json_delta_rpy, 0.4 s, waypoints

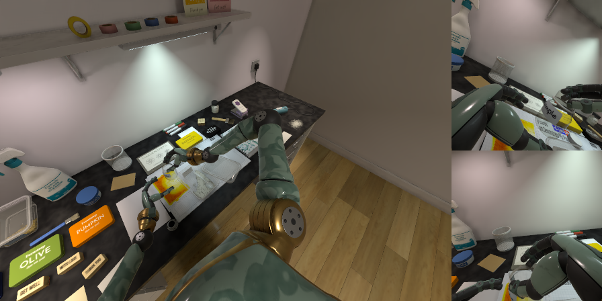R 484 -200 899, 37 71 -60, 89 -46 1, 32, tips 13 16 104, 18 61 105, 4 61 105. L 471 -145 844, 15 -96 -23, -99 -15 0, 74, tips 13 4 105, 18 -83 105, 3 -82 105. Camera 102 -66 1387, 38 -52 -76, -80 -60 0

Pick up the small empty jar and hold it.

{"right": {"position": {"x": -8.9, "y": 53.4, "z": -3.3}, "rotation": {"roll": 0.3, "pitch": -0.4, "yaw": 4.9}, "grip": 0.21, "thumb": {"thumb_x": 0.9, "thumb_y": 14.1, "thumb_z": -2.9}, "index": {"index_x": -0.4, "index_y": -9.7, "index_z": -2.0}, "middle": {"middle_x": 0.4, "middle_y": -6.2, "middle_z": -1.7}}, "left": {"position": {"x": 0.6, "y": 0.3, "z": -0.2}, "grip": 0.80, "thumb": {"thumb_x": 0.0, "thumb_y": -4.0, "thumb_z": 0.0}, "index": {"index_x": 0.0, "index_y": 5.4, "index_z": 0.0}, "middle": {"middle_x": 0.0, "middle_y": 4.5, "middle_z": 0.0}}}
